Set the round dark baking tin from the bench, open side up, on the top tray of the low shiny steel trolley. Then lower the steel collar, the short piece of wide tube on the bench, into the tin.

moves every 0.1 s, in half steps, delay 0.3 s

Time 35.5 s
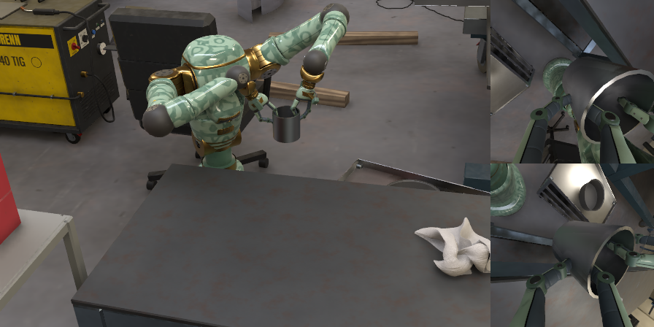C531 R504726678552585507584447512000t500497595i500504597e427704646 L523727681471595493410470470000t500505596i500497596e555675743

Rt500499500i500499500
R496496502t500498500i500502500
R496492502t500496500i500504500
R497482501t500490500i500511499
R499472502t500483500i500516498
R498458503t500489501
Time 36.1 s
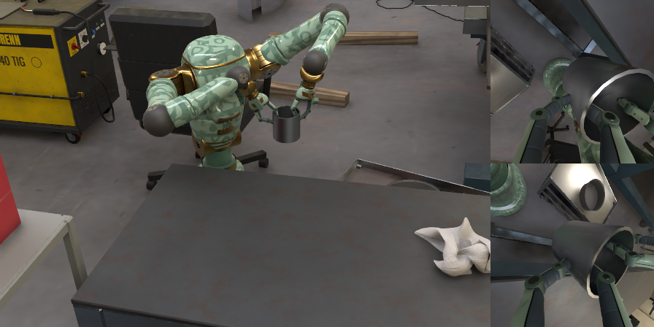C531 R504726678552585507584447512000t500495595i500506598e427704646 L523727681471595493410470470000t500505596i500497596e555675743

R498448503i500507500
R499448502i500501501 L506496506499494502500
R497454501 L516496508499484502500
R497464501 L529496511500476500500
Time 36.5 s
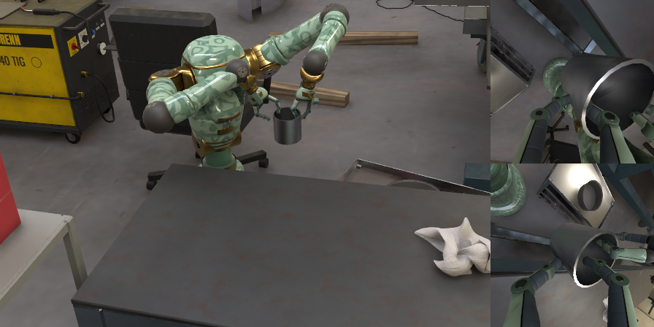C531 R504720678552585507584447512027t500481596i500519596e428701647 L523727681471595493410470470000t500505596i500497596e555675743

R499476502i500499500 L535496515500470500500
R498486503 L540496515500464500500
L542496517500462500500
L542496517497464501500
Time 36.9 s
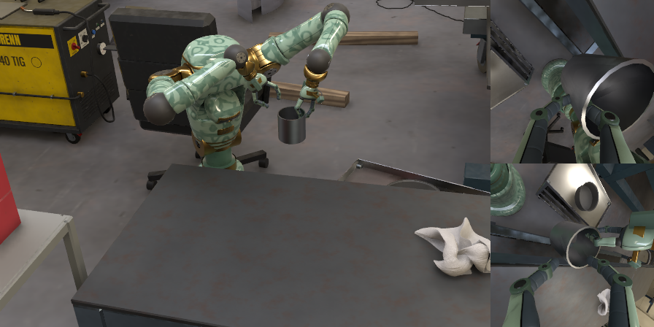C531 R504710678552585507584447512029t500480596i500520597e429696648 L527727682472595490413470460000t500505596i500497596e556676746

L543496518498464499500
L542496519500462500500e509518531
L542496519500462500500
L542496519498464499500
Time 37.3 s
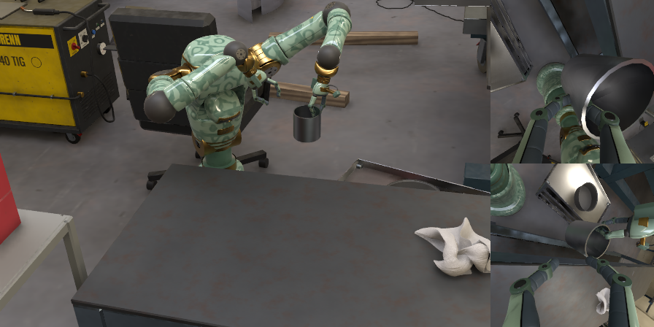C531 R504708678552585507584447512028t500480596i500520597e429695648 L537727685475595482428470438000t500505596i500497596e558678755

L542496519498464499500
L541500521498462499500
L540504523498462499500
L542510524500464500500
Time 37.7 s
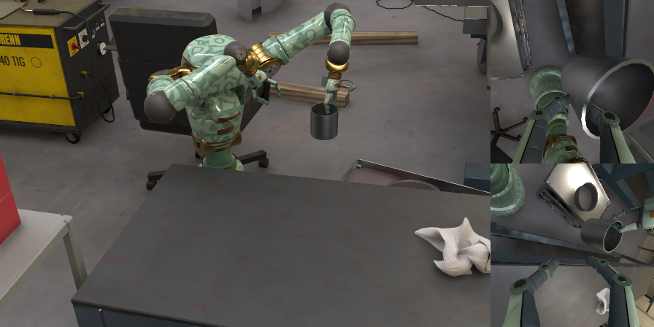C531 R504709678552585507584447512028t500480596i500520597e429695648 L547727689482595476448470420000t500505596i500497596e559681762

L542518524500464500500
L542528524498462499500
L542538524498462499500
L541546525498464499500
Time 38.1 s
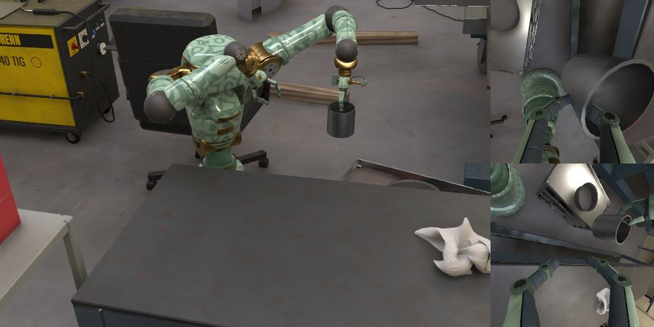C531 R504708678552585507584447512028t500480596i500520597e429695648 L557729693490595472473470408000t500505596i500497596e560686769

L540554527498464499500
L541558528498462499500e505568522
L540560530498462499500
L540562530500462500500
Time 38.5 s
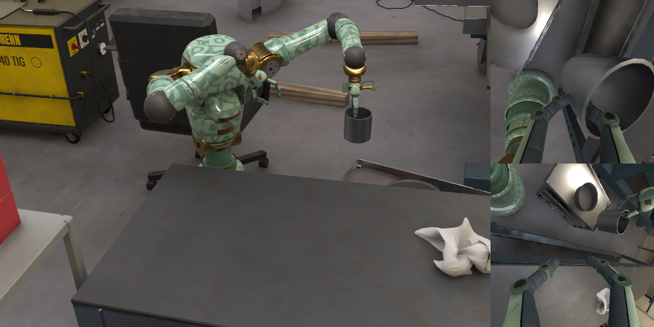C531 R504708678552585507584447512028t500480596i500520597e429695648 L567738698499595470500470405000t500505596i500497596e561695775

L540562530501464498500
L538560533499464497500
L540560534498462499500
L540562534498462499500
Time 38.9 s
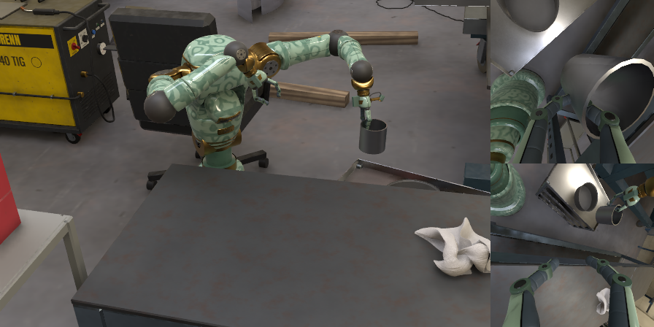C531 R504708678552585507584447512028t500480596i500520597e429695648 L578754705508595471531470410000t500505596i500497596e561716780

L538562533499464497500
L537560535501464498500
L537560535500462500500
L537560535498462499500
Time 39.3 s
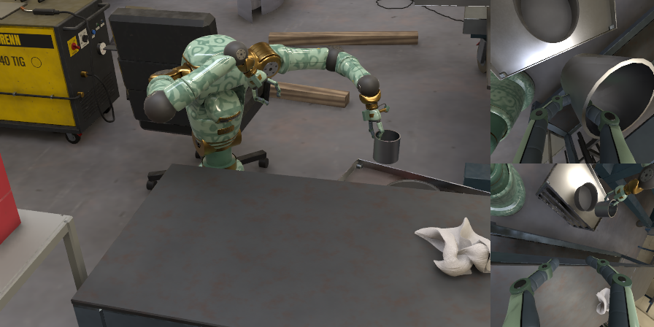C531 R504708678552585507584447512028t500480596i500520597e429695648 L587767711516595474553470421000t500505596i500497596e558726782

L537560535499464497500
L536560537499464497500
L536560537499462497500
L535558538501464498500
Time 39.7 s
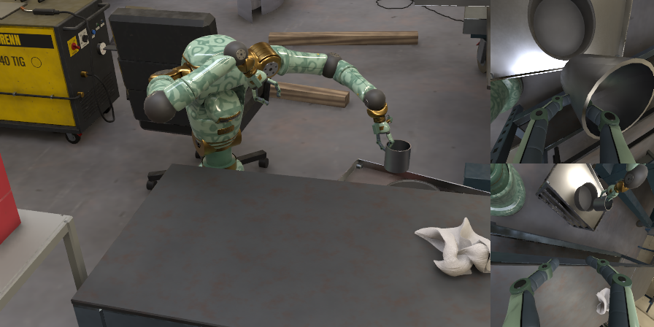C531 R504709678552585507584447512028t500480596i500520597e429695648 L596782719522595480573470439000t500505596i500497596e556732783

L534556536500466500500
L529548530498470499500
L522536525499476497500
L514524518501482498500
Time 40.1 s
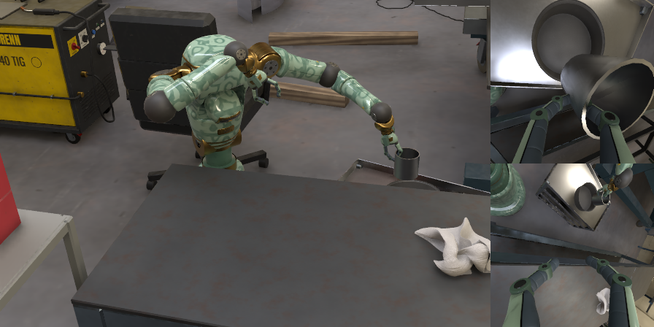C531 R504708678552585507584447512028t500480596i500520597e429695648 L605796727528595488587470461000t500505596i500497596e554740780

L509516513501488498500
hold
Lt500471474i500533462
L497494501
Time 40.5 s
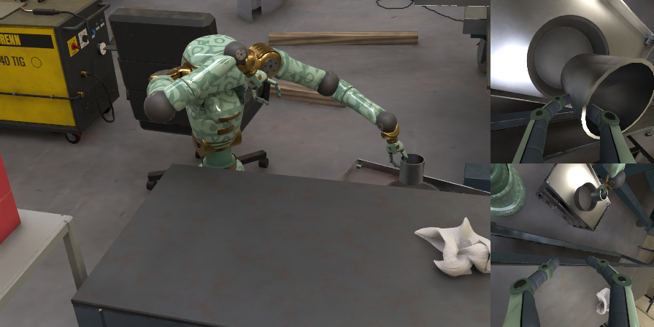C531 R504708678552585507584447512028t500480596i500520597e429695648 L611806733530595493593470479000t500505596i500497596e553746776

hold
hold
hold
L497492501
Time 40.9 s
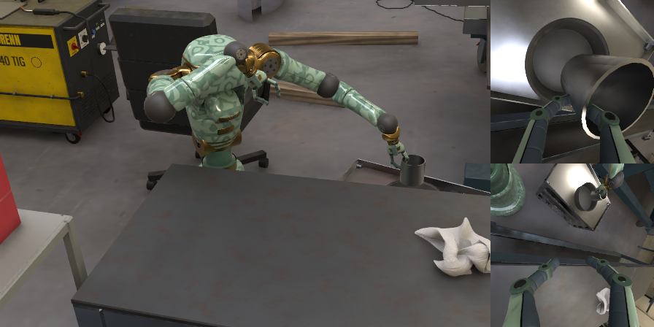C531 R504708678552585507584447512028t500480596i500520597e429695648 L611807733530595494593469481000t500505596i500497596e552746775

hold
L499492502
hold
hold
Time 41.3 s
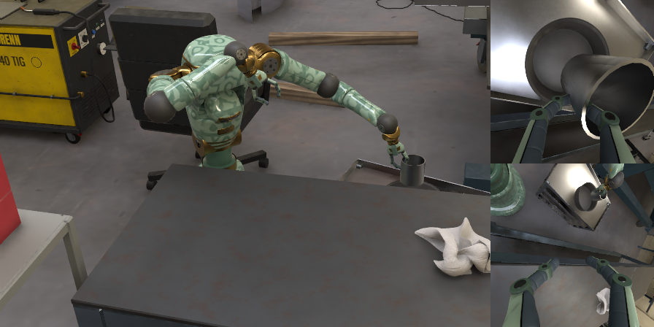C531 R504709678552585507584447512028t500480596i500520597e429695648 L611807733530595494593469481000t500505596i500497596e552746775

hold
R497504501 L497500501
R498518499e516542493 L497516501e510504499
R498534499e525574490 L497532501e516512501
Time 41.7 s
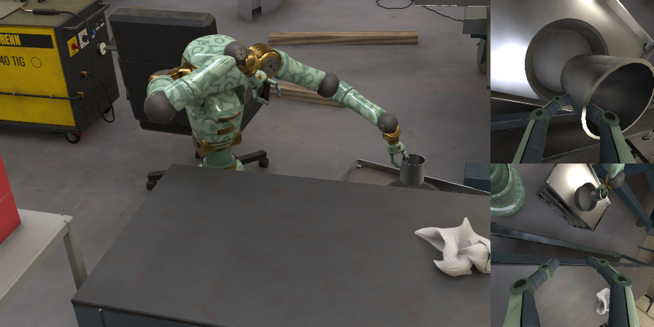C531 R504709678552585507584447512028t500480596i500520597e429695648 L611807733530595494593469481000t500505596i500497596e553746775

R498542499e525578490 L497538501e514520500
R496540502e521568492 L497536501e513520499
R495530504e520558494 L497528501e512518500
R496514502e517538496 L497510501e512506500
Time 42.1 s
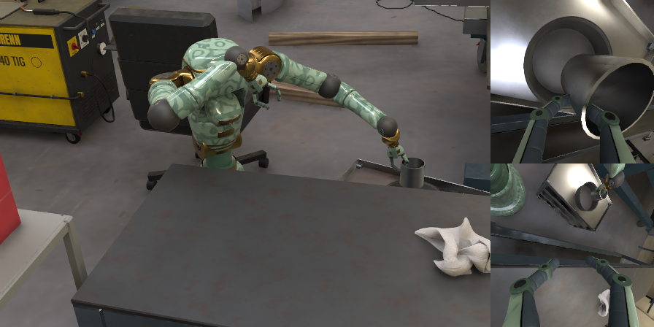C531 R504713677552585508584447512028t500480596i500520597e432703647 L611812733530595494593470481000t500505596i500497596e554748775

Re508516498 Le504498500
hold
hold
hold
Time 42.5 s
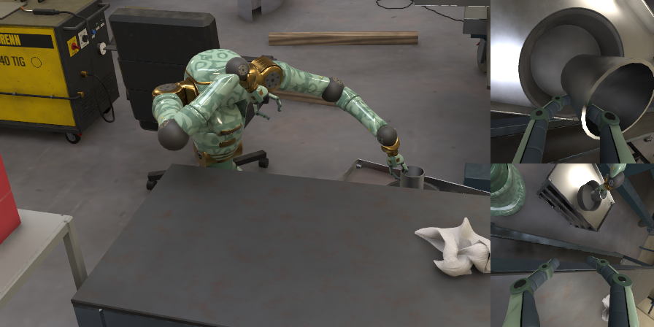C531 R504720678552585507584447512028t500480596i500520597e436715645 L611818733530595494593469481000t500505596i500497596e557750776

L497512501
L497530501
L497546501
L499556502
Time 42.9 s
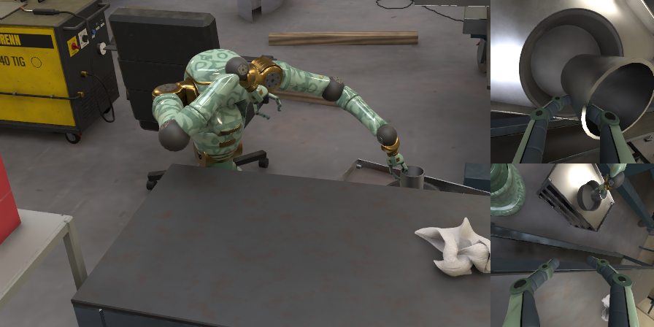C531 R504720678552585507584447512028t500480596i500520597e436715646 L611818733530595494593469481000t500505596i500497596e557750776

L499558502i500533463
L497550501
L497538501
L497528501
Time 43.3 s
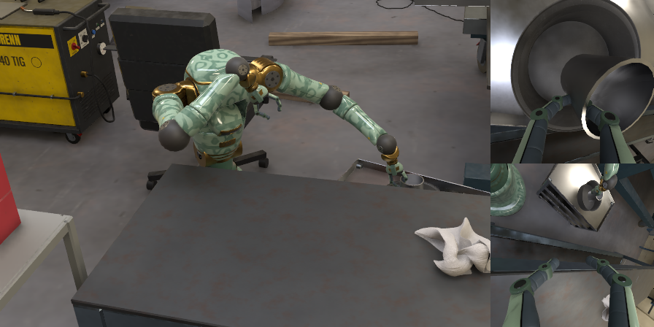C531 R504720678552585507584447512028t500480596i500520597e436715646 L611829733530595494593469481000t500505596i500497596e554758771

L497518501
L497512501
L497504501
hold
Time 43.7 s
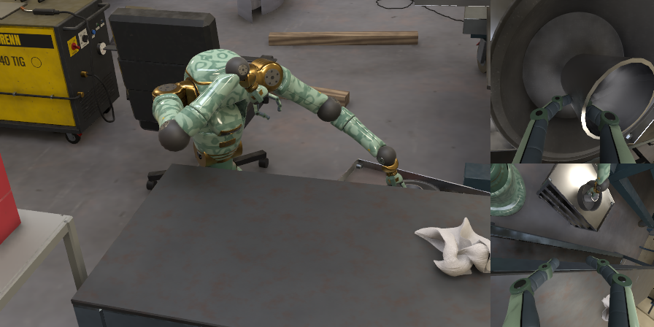C531 R504720678552585507584447512028t500480596i500520597e436715646 L611839733530595494593469481000t500505596i500497596e552764764

hold
hold
hold
hold
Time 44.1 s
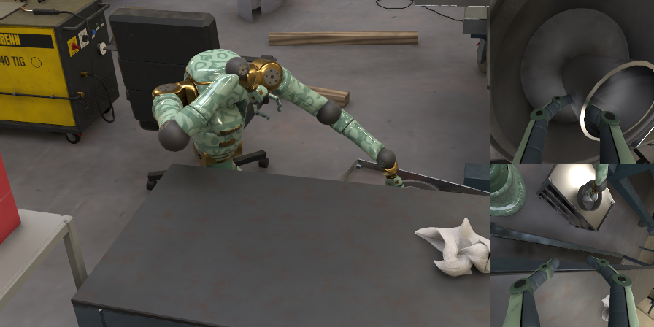C531 R504720678552585507584447512028t500480596i500520597e436715646 L611841733530595494593469481000t500505596i500497596e552765762

L497498501
L497500501
Lt500471473i500533465
hold
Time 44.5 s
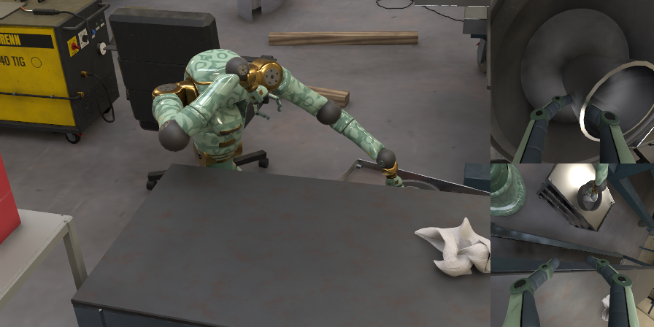C531 R504720678552585507584447512028t500480596i500520597e436715646 L611841733530595494593469481000t500505596i500497596e552765762

hold
L497498501t500483489i500521486
L497496501t500501500i500501500
L497494501t500503500i500498500
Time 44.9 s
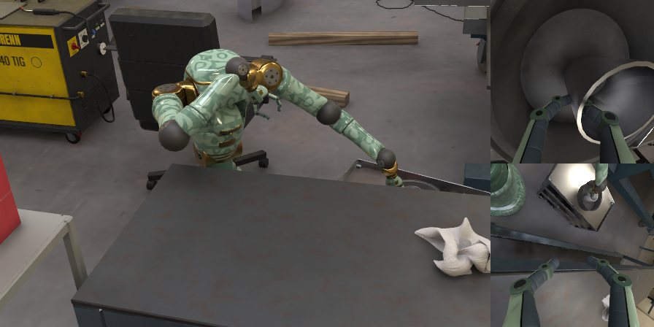C531 R504720678552585507584447512028t500480596i500520597e436715646 L611841733530595494593469481000t500505596i500497596e552765761

L497492501t500504500i500496500
L497478501t500509500i500488500
L499460502t500524499i500475500
L499438502t500532500i500467501
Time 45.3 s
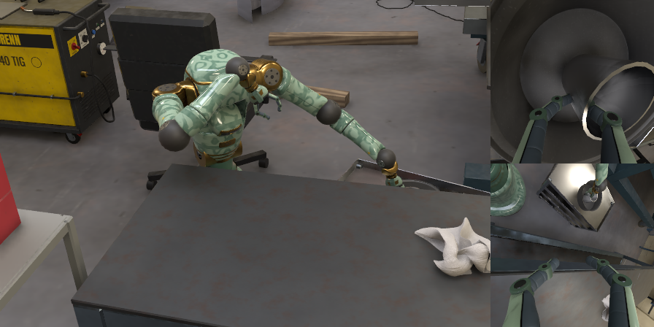C531 R504720678552585507584447512028t500480596i500520597e436715646 L611841733530595494593469481001t500508596i500496596e552765762

L497422501t500533500i500464500
L497412501t500521500
L497408501
L497416501i500494499
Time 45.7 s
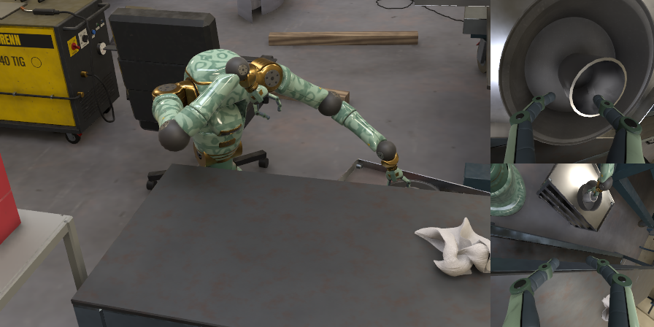C531 R504720678552585507584447512028t500480596i500520597e436715646 L611831733530595494593469481051t500534597i500471598e554760768

L497428501
L499446502
L499464502
L497482501
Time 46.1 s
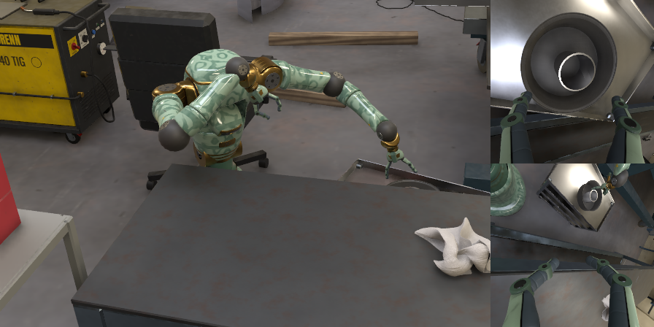C531 R504720678552585507584447512028t500480596i500520597e436715646 L611812733531595494593469481083t500549597i500451597e558747777

hold
hold
hold
hold
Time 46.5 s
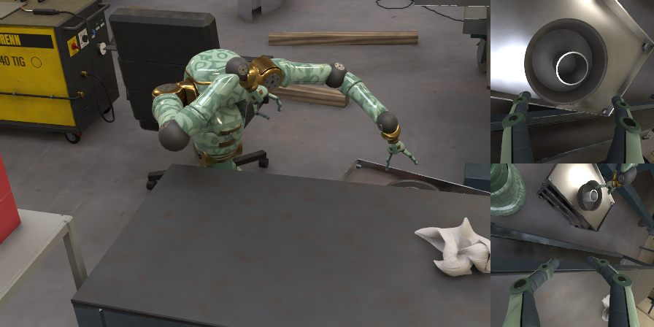C531 R504720678552585507584447512028t500480596i500520597e436715646 L611806733530595494593469481083t500549597i500450597e560739779

hold
hold
hold
hold
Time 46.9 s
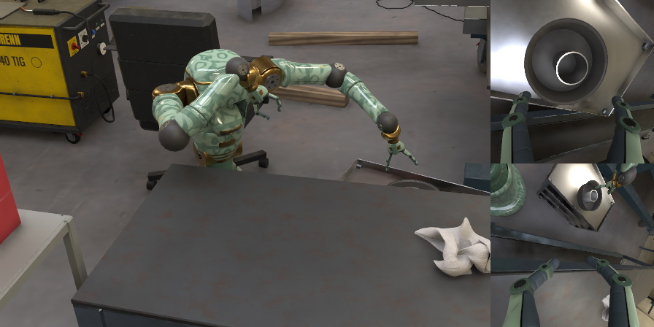C531 R504720678552585507584447512028t500480596i500520597e436715646 L611806733530595494593469481083t500549597i500450597e560739779

hold
hold
hold
hold
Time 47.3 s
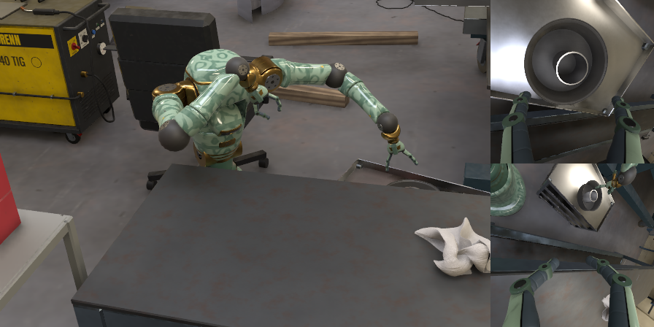C531 R504720678552585507584447512028t500480596i500520597e436715646 L611806733530595494593469481083t500549597i500450597e560739779

done
